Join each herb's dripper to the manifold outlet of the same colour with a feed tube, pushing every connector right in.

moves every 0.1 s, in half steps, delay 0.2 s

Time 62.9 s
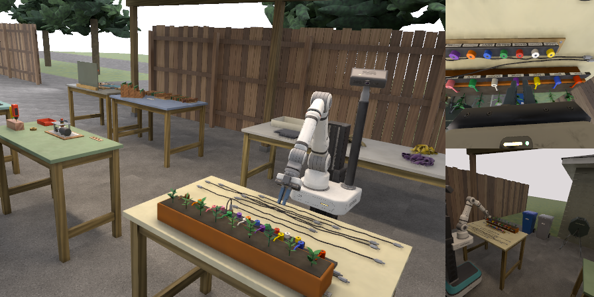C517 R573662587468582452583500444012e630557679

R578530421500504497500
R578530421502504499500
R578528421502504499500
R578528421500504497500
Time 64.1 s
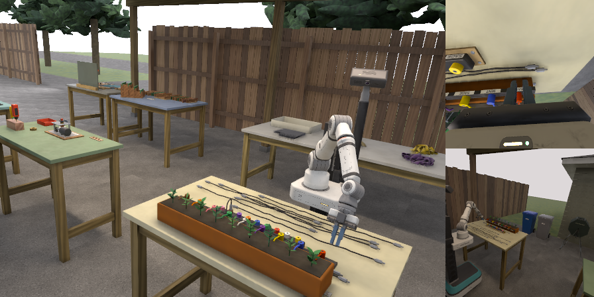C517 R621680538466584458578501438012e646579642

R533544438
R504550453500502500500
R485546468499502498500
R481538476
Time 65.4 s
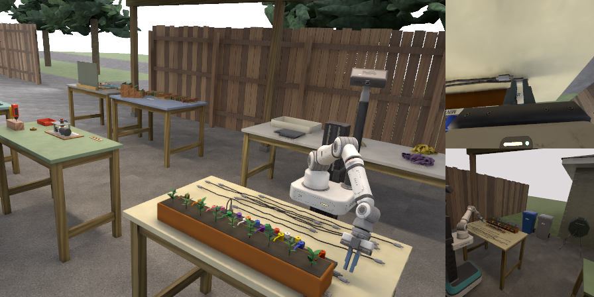C517 R628695519466585461576500435012e650602625

R466514476500510500500
R474520483
R485524491500504500500
R496518498
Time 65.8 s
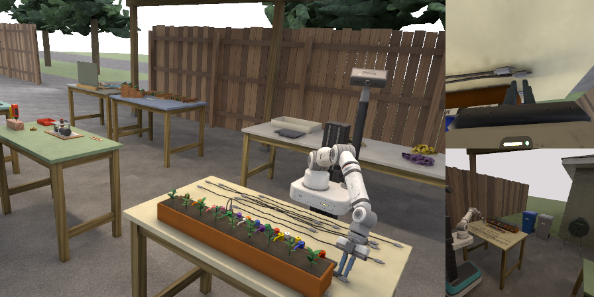C517 R620697514463585463571500429012e647611621

R508512507
R517504515
R524498524
R529498530
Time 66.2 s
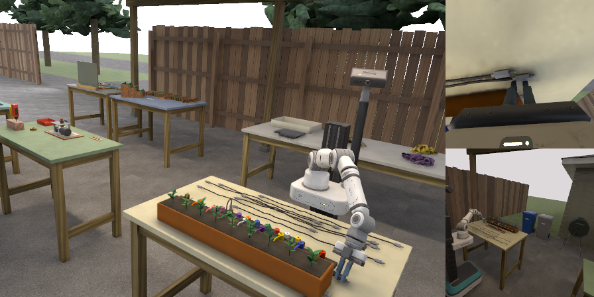C517 R618701513462586464569500428012e646614620

R530500532
R530500532
R527500527
R519500521
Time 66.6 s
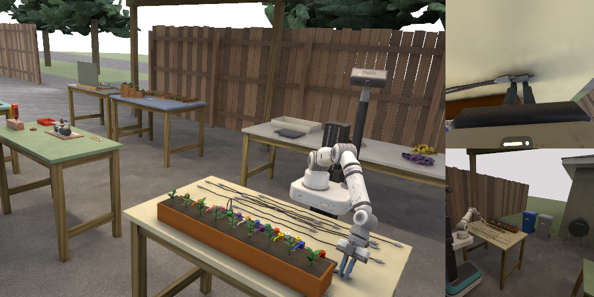C517 R624701518462585464569500428012e649608622

R510500513
R504502505500500500500
hold
hold
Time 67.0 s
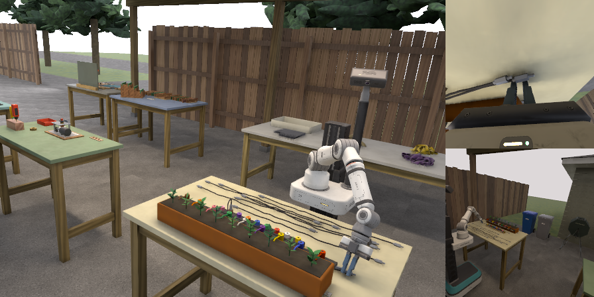C517 R628701523462585464570500428012e651604624

hold
hold
R500494500503506495513
R498486501508512491500
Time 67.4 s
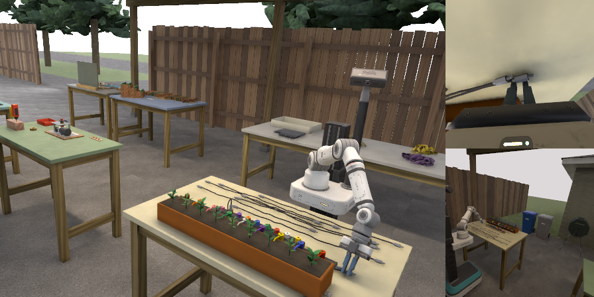C517 R628701523462585464570500428012e651604624

R497478500512520486500
R496476501514524482500
R497472502514528479500
R498470504515530478500
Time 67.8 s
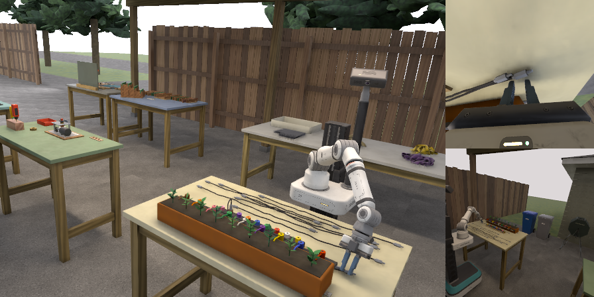C517 R628699523464589470564500423026e650605624

R496474508514530476500
R493478513513530474500
R488482520512530473500
R490482523512530473500
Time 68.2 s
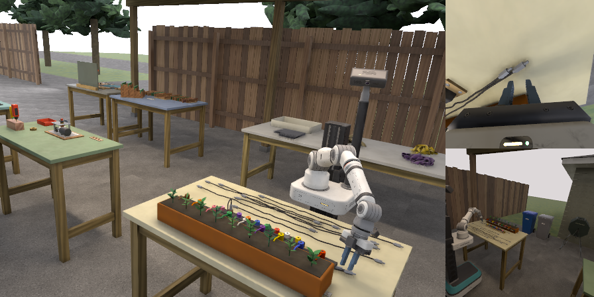C517 R627693523474596486547500412025e647611621

R488486527509530473500
R487488528507530474500
R485486530506532472500
R487488528505530471500
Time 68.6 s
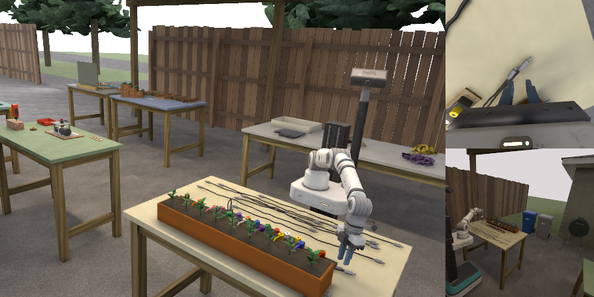C517 R625690528491600497528500404025e641614620

R485488527503530472500
R487486526501530472500
R489484524501530472500
R487486526499530470500
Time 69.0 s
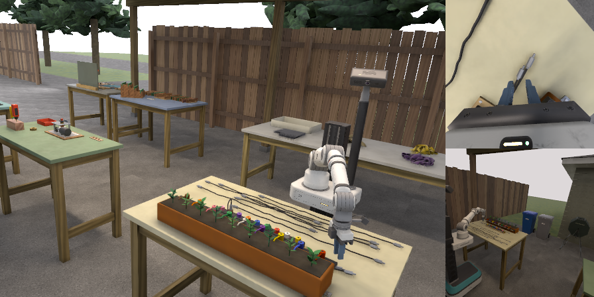C517 R622687533510600500507500400025e634611623

R486484524498530471500
R486484524495530471500
R488486520493530472500
R491490517493530472500
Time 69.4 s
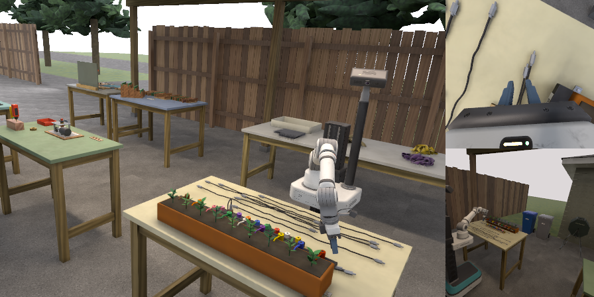C517 R620685538529596496485500401025e627604627

R495496509492530473500
R500500503489530473500
R506508495487530474500
R511514489487530474500
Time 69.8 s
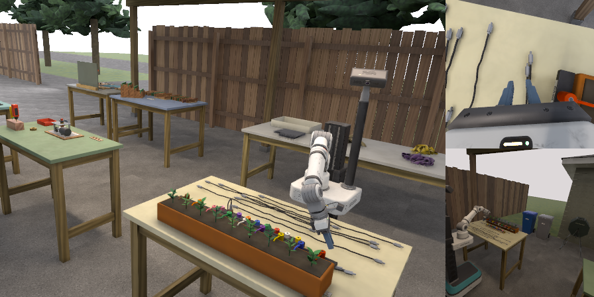C517 R618682541545588483465500406025e622597633

R516520482486530476500
R517520479484528477500
R514518482485526481500
R510516484486522483500
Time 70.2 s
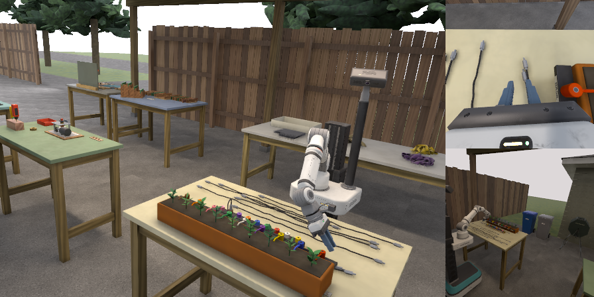C517 R620685539554577465446500416025e619595635

R509512488489518486500
R505510491493514491500
R503504495496508495500
hold
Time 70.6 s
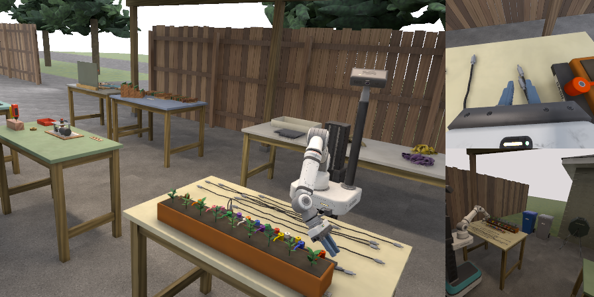C517 R622688536556566450433500426025e619595635

hold
hold
R514508489499498498503
R529518475
R541528462499496498500
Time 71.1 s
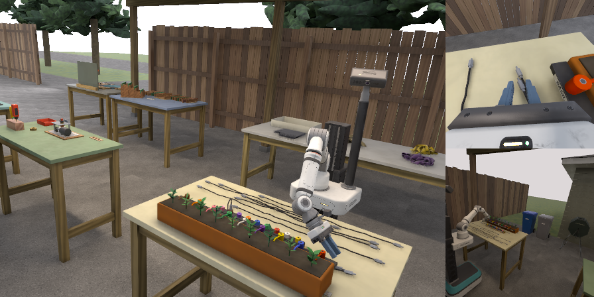C517 R622689535555564447430500428025e619595635

R545528457497496500500
R539530462496496498500
R532530470
R518530484
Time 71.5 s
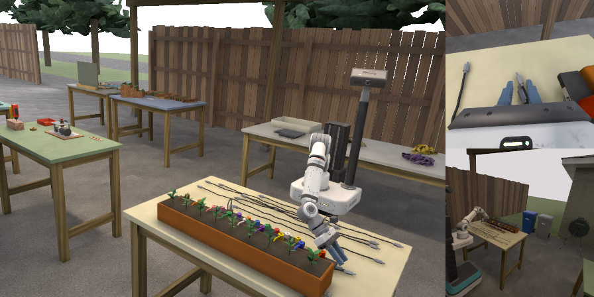C517 R629694529557563448432500427028e621602630

R506526495
R500514500
hold
hold
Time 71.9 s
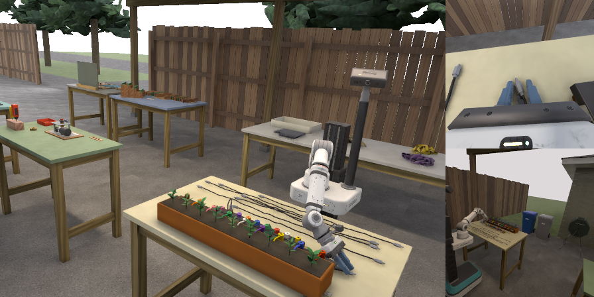C517 R633700525558562447433500426028e623608627

R500500500500500500472
R500500500
hold
hold
hold
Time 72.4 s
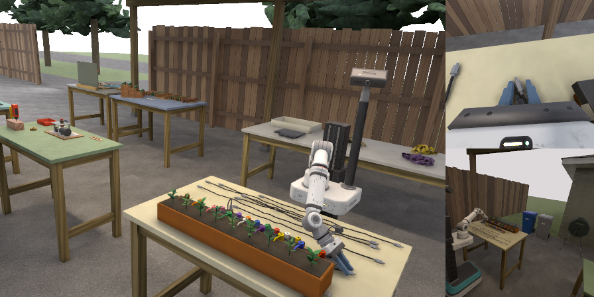C517 R633700525558562447433500426021e623608627

hold
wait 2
R500478503502496503500
R498456504506492508500
R490432510510486513500
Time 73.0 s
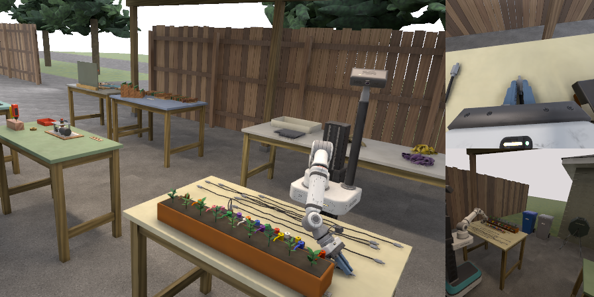C517 R633700525558562447433500426012e623608627

R479426522512482516500
R450436540515478519500
R425452559516476520500
R408468570515478522500
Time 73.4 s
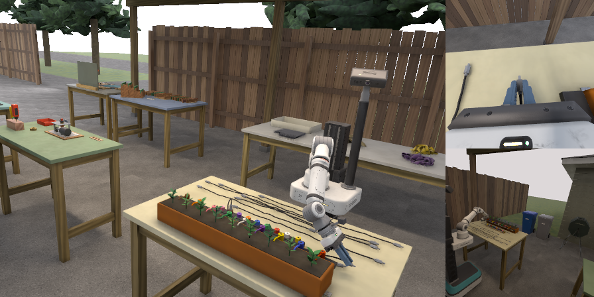C517 R632689527557569456439500420012e624602629

R406474572512478521500
R406478574512478521500
R405476573512478521500
R405476573510478523500
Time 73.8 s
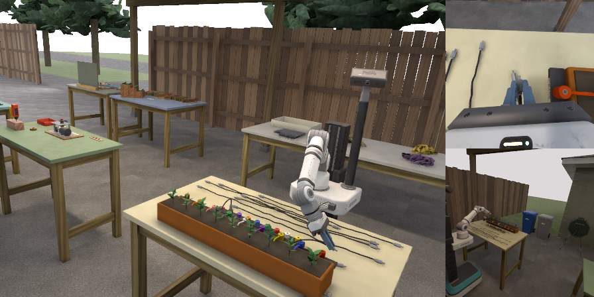C517 R615681539552580471452499412012e618597635

R405476573510478523500
R403476571509478524500
R402476570509478524500
R404474568506478523500
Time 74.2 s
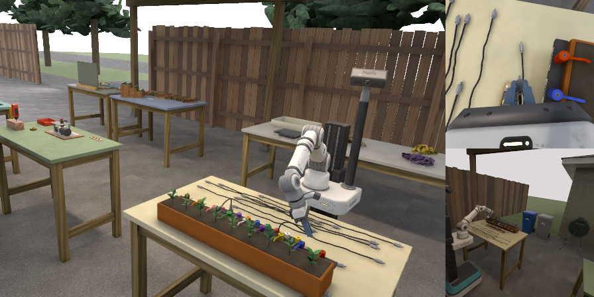C517 R596677554543589484467500406012e612593640

R403474571506478523500
R402474570506478523500
R404474568504478525500
R404476568504478525500
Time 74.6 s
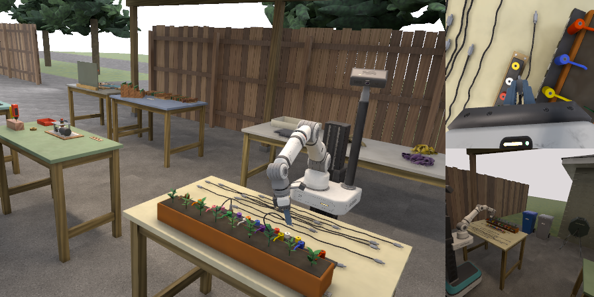C517 R577672568530595494481499402012e608589646

R404474568501478524500
R402474567501478524500
R402474567500478526500
R402474567500478526500
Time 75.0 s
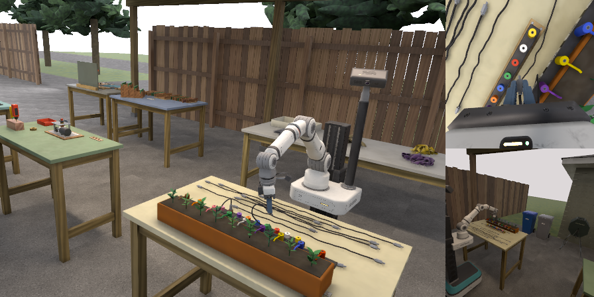C517 R557667581514599499497500400012e604584653

R402474567499478524500
R401474565499478524500
R401474565496478524500
R402476567496478524500
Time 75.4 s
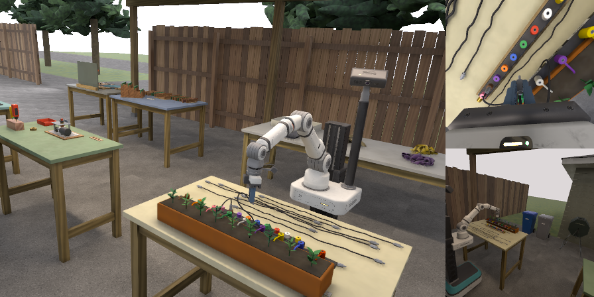C517 R538662595498600499512500401012e601580660

R402476567494480525500
R401480565494480525500
R403484564493478523500
R401488565492478522500
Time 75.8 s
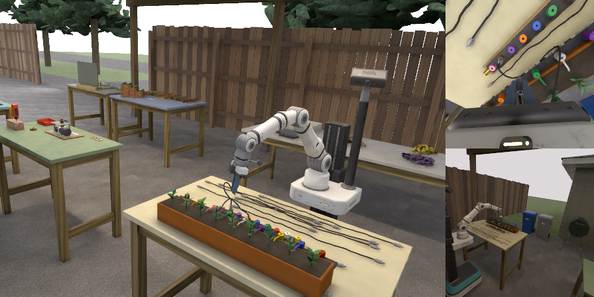C517 R518657608482598495527500404012e598576669

R401490565492478522500
R403492564490478523500
R403494564489478521500
R401496562487478523500
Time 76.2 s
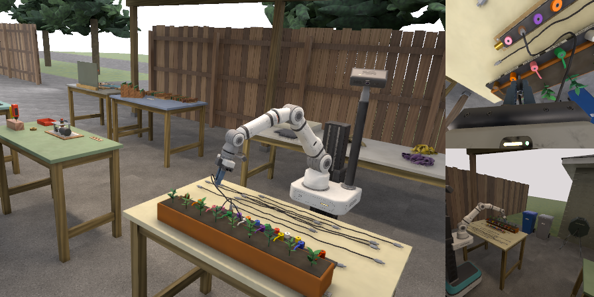C517 R498654621469594486542500409012e593575677

R403500558486478521500
R411514545486478521500
R423528528488478520500
R444544503488482517500
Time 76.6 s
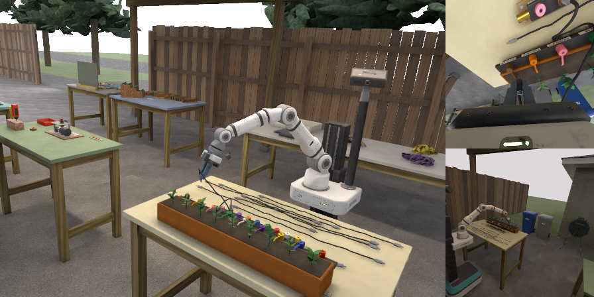C517 R479654633459587472555500417012e585578685

R463550486490486513500
R481546479492490509500
R486534483493492508500
R493518491
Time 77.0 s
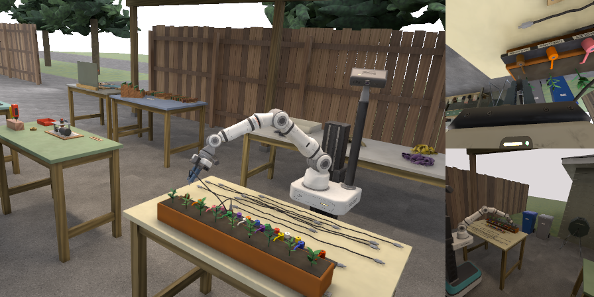C517 R466661635454579460565500424012e577586688

R498506497
R500500500
hold
hold
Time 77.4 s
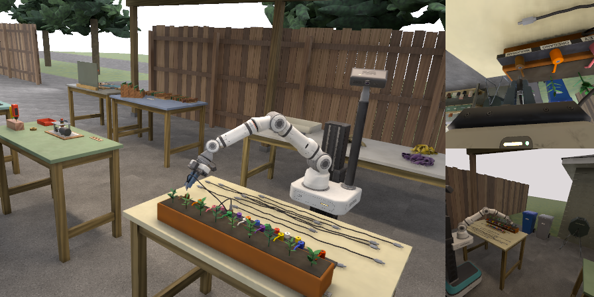C517 R464666633452576456568500427012e575589687

hold
R501502502
R504512499
R507520499
R506522498
R503514500
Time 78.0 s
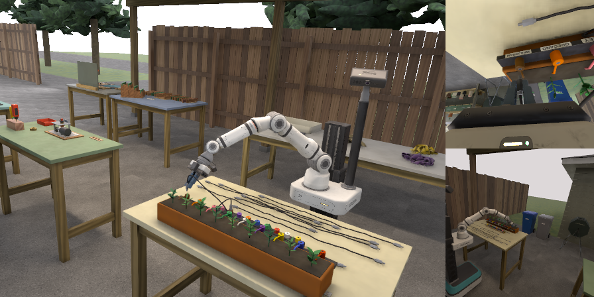C517 R465668633452576456568500427012e575589687

R500512500500498500500
R500512500
R500514500
R500514500
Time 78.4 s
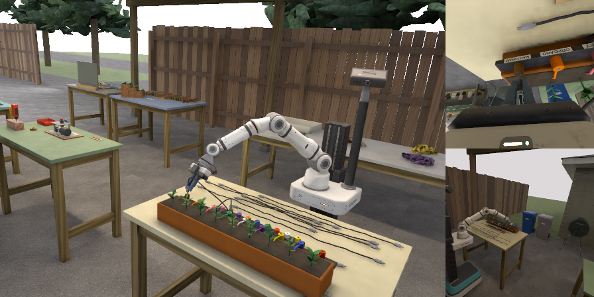C517 R465671633453576456569500427012e574589687

R501520502
R500526500503500498500
R500530500503500495500
R500534500
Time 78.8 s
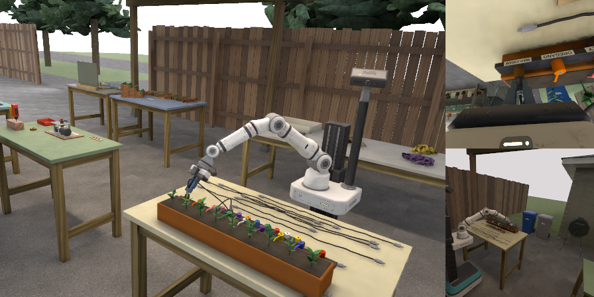C517 R465673633452576455569500427012e574590687

R500530500503500495500
R500526500
R501516502503500498500
R501504502502500499500
